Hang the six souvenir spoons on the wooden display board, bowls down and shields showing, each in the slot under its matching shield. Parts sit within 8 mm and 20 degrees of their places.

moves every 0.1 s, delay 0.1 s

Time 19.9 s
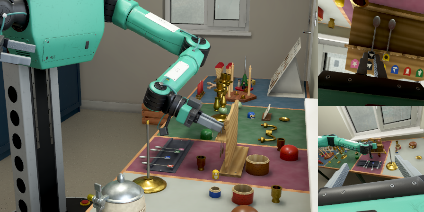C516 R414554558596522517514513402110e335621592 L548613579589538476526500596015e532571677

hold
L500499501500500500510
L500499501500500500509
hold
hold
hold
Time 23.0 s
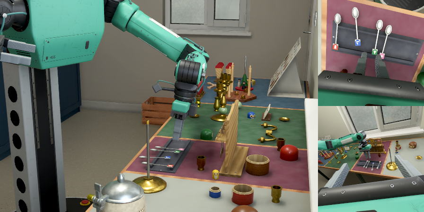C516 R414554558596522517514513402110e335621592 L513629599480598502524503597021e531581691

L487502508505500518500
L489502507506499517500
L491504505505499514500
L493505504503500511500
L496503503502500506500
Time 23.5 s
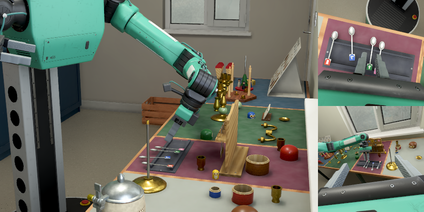C516 R414554558596522517514513402110e335621591 L507631603450586511522500597021e528586689

L498501502
hold
hold
L498510502500500500496
L497520503500499500500
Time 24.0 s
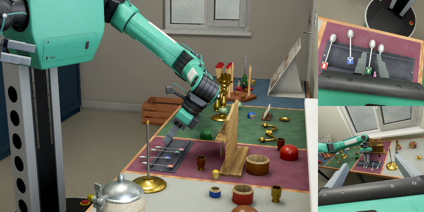C516 R414554558596522517514513402110e335621591 L506632603445583513522500597021e527587689

L496520503
L497515502
L498508502
L499502501
hold
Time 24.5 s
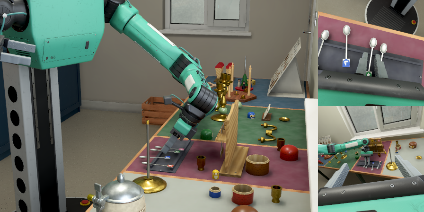C516 R414554558596522517514513402110e335621591 L504641604445583512522500598017e525591690

L500499501
L500499501499500500496
hold
L500499501
L500499501500500500497
hold
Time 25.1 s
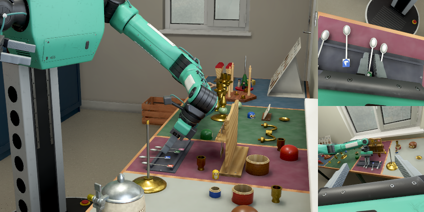C516 R414554558596522517514513402110e335621591 L504641604445583512522500598013e525591690

L500499501500500500497
hold
L500499501500500500497
hold
hold
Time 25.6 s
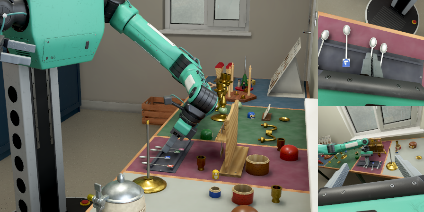C516 R414554558596522517514513402110e335621591 L504641604445583512522500598002e525591690

L503491501498500496500
L508483501497500491500
L514481501496500487506
L518483503495501484500
L520484504494501483500
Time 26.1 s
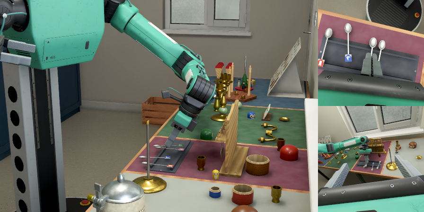C516 R414554558596522517514513402110e335621591 L508636604456589509522501598002e528588692

L522486505494500483500e513485512
L522489506495500483500
L523490507495501482500
L523491508495501482500
L523491508495500482500
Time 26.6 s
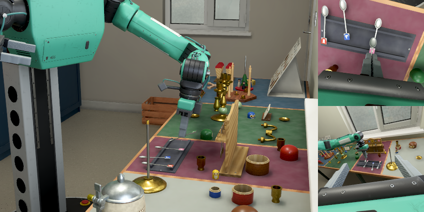C516 R414554558596522517514513402110e335621591 L520629607488599499524503597002e534580699

L522492508496500482500
L521493508496501482500
L520492508495501483500
L519492509495500483500
L518493508496500482500
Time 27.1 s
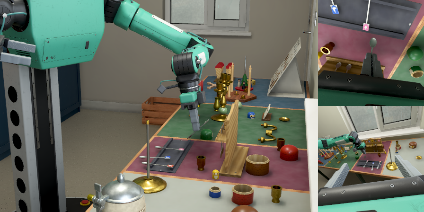C516 R414554558596522517514513402110e335621591 L532625611522597491526503596002e538576707

L518494508496500482500e504493509
L517493507496500482500
L515493507496500482500
L514494506496500482500
L513494506495500482500
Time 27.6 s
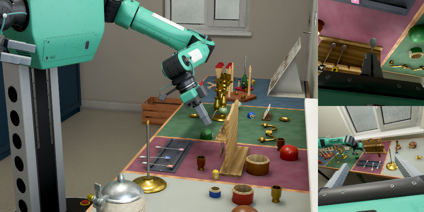C516 R414554559596522517514513402110e335621591 L542621614553583484527501596002e539573712

L513494505495499482500
L513494504496499483500
L513495502497500486500
L512496501497500489500e501498501
L507497501
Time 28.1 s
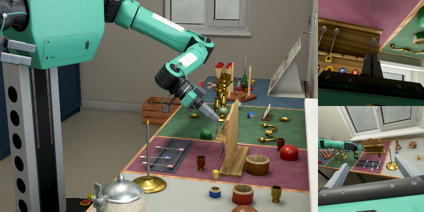C516 R414554559596522517514513402110e335621591 L550618616577560478527500596002e539575715

hold
L499499501500500500500
hold
L499501501
L502507500
L505513499500500499500
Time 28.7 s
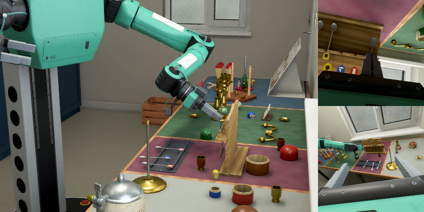C516 R414554559596522517514513402110e335621592 L552618616580556478527500596002e539574715

L506514498
L507511498500499499500
L508506498
L508502498
L507501499
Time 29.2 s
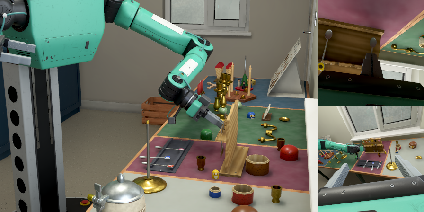C516 R414554558596522517514513402110e335621592 L555624615581555479526500597002e538577714

L504502500
L502502501
hold
hold
L499500501500500500514
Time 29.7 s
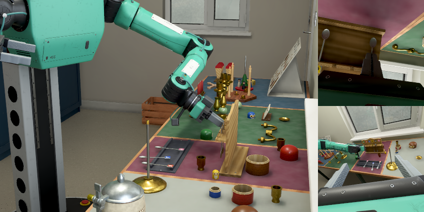C516 R414554559596522517514513402110e335620592 L558625615581555478526500597002e538577714

hold
hold
L500499501
hold
hold
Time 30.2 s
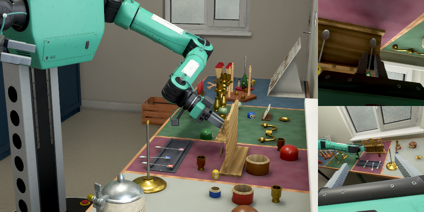C516 R414554559596522517514513402110e335621592 L558626615581555478526500597016e538577714

L491499502501500504500e502496498
L482500502502500509500
L480502501503500513500
L480504500505500515503
L481505499505500516500
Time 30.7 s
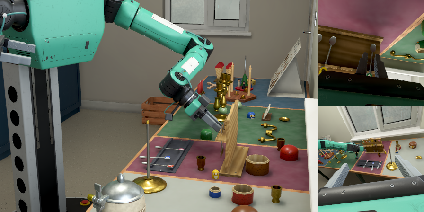C516 R414554559596522517514513402110e335621592 L551627615572567481526500597016e538576713

L481506497505499517500
L481506496505499517500
L482504496505500517503
L482503496504500517500e500498491
L482503495504500517500
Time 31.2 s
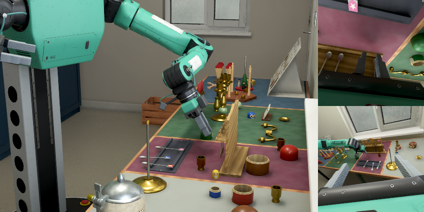C516 R414554558596522517514513402110e335621592 L540630613546588489525499597022e537577709

L482502494505501517500
L483502495505500517500
L484501495505500517500
L484500495505500517500
L484499495504500517500
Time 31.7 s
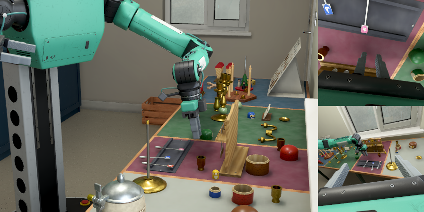C516 R414554558596522517514513402110e335620592 L531631609515599498526498597022e536578703

L485499496504501517500
L487499497504501517500
L487499496504500517500
L488499497505500517500
L489500498505501516500
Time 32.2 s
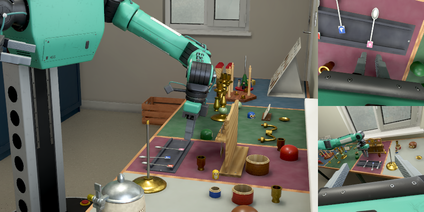C516 R414554559596522517514513402110e335620592 L523631607482598506527500596022e534580697

L491503499503500513500
L493504499502500510500
L496503500
hold
L499499501500500500500
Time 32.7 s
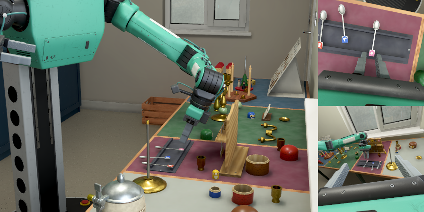C516 R414554558596522517514513402110e335620592 L520633605464593510528500596022e531582693

hold
L500501502
L500510503500499500500e500501501
L500519505
L499519504500499500500
L498515503
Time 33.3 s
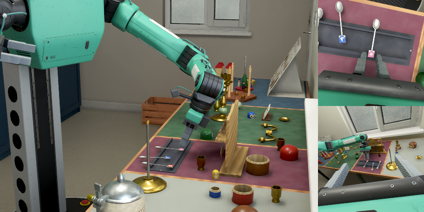C516 R414554558596522517514513402110e335621592 L520638606464593510527500596022e531583693

L499508501
hold
hold
hold
L500501501499500500493
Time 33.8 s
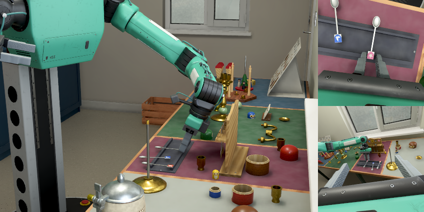C516 R414554559596522517514513402110e335620592 L519641607464593510526499596022e530585694

hold
L499501500500500500494
hold
L499501500499500500494
L499501501499500500504
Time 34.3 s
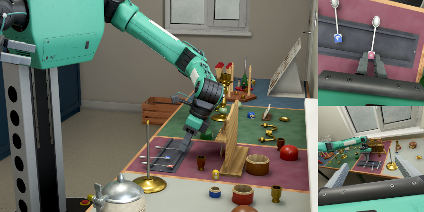C516 R414554558596522517514513402110e335621592 L519641607464593510526500596015e530585694

hold
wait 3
L502491499499500497500
L505481498498500493500
L507476496497501488500
L508478494496501484500
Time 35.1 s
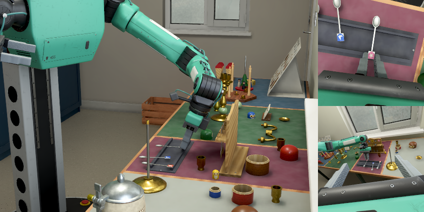C516 R414554558596522517514513402110e335621592 L520638606469595509526500597015e531583694

L509481493495501483500
L510482492495501482500
L510483491495501482500
L509483490495501482500
L509483490495500482500
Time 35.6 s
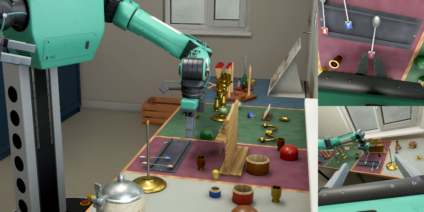C516 R414554558596522517514513402110e335620592 L526627602501600501528499596015e535577694

L510483489495500482500e504488492
L510484488495501482500e503488490
L509484487495501482500e501490489
L509484486495500482500e500491487
L509485485495500482500
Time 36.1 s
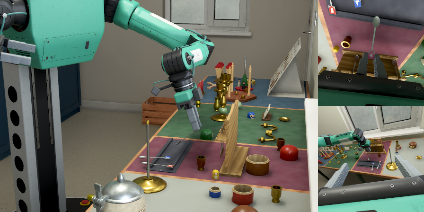C516 R414554558596522517514513402110e335620592 L531618595535593491529498596015e536571689

L509485484495500481500
L508486484495500481500
L507487484495500482500
L506489484494500482500
L504491483494500482500
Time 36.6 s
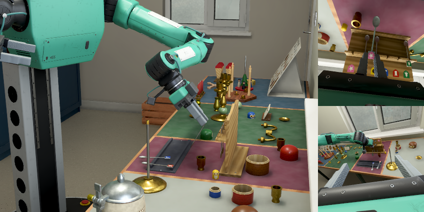C516 R414554558596522517514513402110e335621591 L536611585565574484528497596015e535568680

L504493482495500482500e492496480
L503496482494500482500e491497480
L502499482493500483500
L504505485494500487500
L506509489496500492500
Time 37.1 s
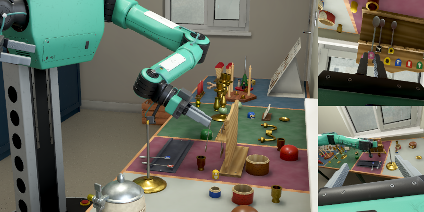C516 R414554558596522517514513402110e335621592 L538608575586546477526498596015e530567670

L504506495498500496500
hold
hold
L499499501499500500500
L500499501
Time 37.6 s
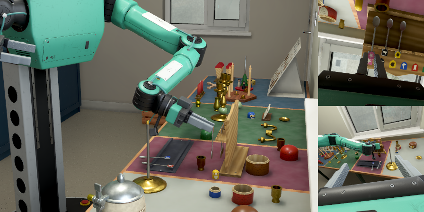C516 R414554558596522517514513402110e335620592 L540611571589538476526500596015e527569667

L502501501500500500500
L507503500501500501500
L509504499501501501500
L509502499
L507501499
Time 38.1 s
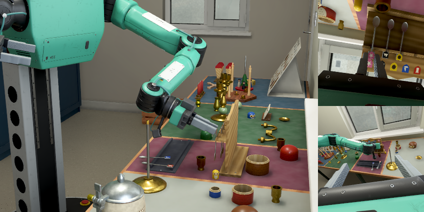C516 R414554558596522517514513402110e335621592 L543612571589539475527499596015e528569668

L505502500
L503503501
hold
L500499501
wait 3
L500499501500500500510
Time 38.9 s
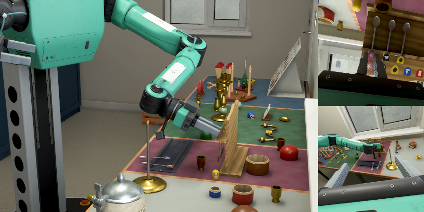C516 R414554558596522517514513402110e335621592 L545613570589539475527499596015e528570668

L500499501500500500509
hold
hold
hold
hold
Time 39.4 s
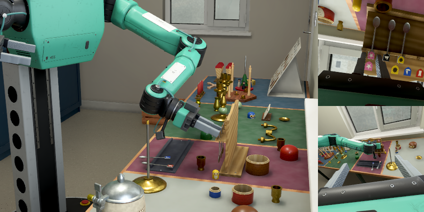C516 R414554558596522517514513402110e335621592 L545613570589539475527499596024e527570668

L498499502500500501500
L493500504501499505500e501498500
L488501506502499509500e502497501
L487502507502499513500
L487504507502499516500
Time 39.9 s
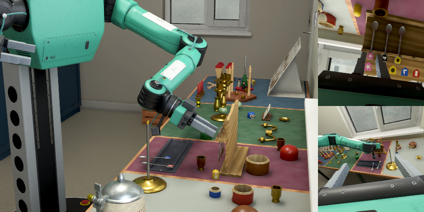C516 R414554558596522517514513402110e335621591 L541614571585548477526500596024e528569668

L488506507503499517500
L489506507503499518500
L489505507503498518500
L489505507503498517500
L488506508503499517500
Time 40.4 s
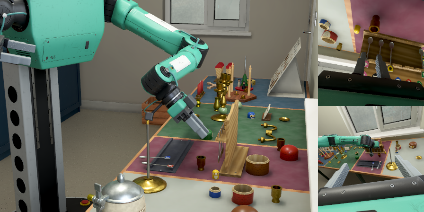C516 R414554558596522517514513402110e335621592 L534618575565574482523503597024e529571672

L488506508503499518500e501503505
L488505508503498518500e501502504
L487505508503498517500
L486506509503498517500
L487506509503498518500
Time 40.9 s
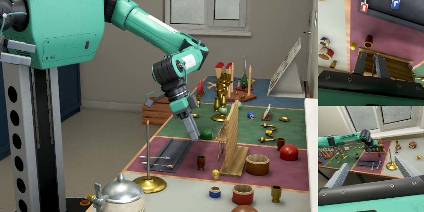C516 R414554558596522517514513402110e335621592 L527621579537592489519505598024e529574675

L487506509502498518500
L486506509502498517500
L486506509503498517500
L486506509503498518500
L486506509503498518500
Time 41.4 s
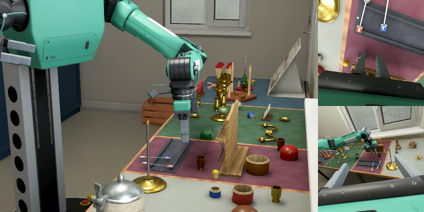C516 R414554558596522517514513402110e335621592 L520625583504600494513505599024e528579678

L487505509503498517500
L486505509503498517500e497507503
L487506508503498517500
L488506507503498517500
L488506507503498517500
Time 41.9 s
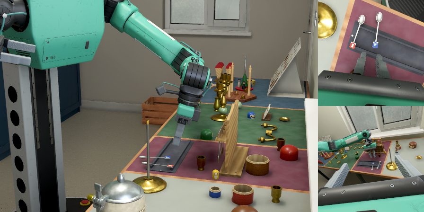C516 R414554558596522517514513402110e335621591 L512629587471596500508503600024e526584680

L491507505503498514500
L493509504502498510500
L495505503501499505500
L498501502
hold
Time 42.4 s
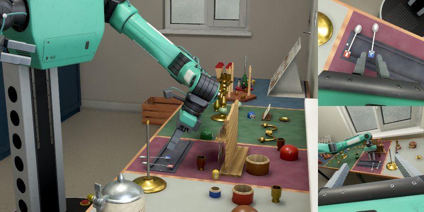C516 R414554558596522517514513402110e335621591 L508633589453588502505500600024e523588680

hold
L499510502500499500500
L498521503
L498522504500499500500
L498515502
L499508502
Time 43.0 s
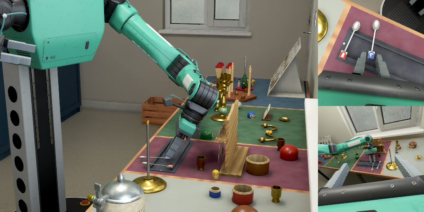C516 R414554558596522517514513402110e335621591 L508640590453588502503500600024e521591681

hold
L500499501
hold
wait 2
L500499501500500500493
hold
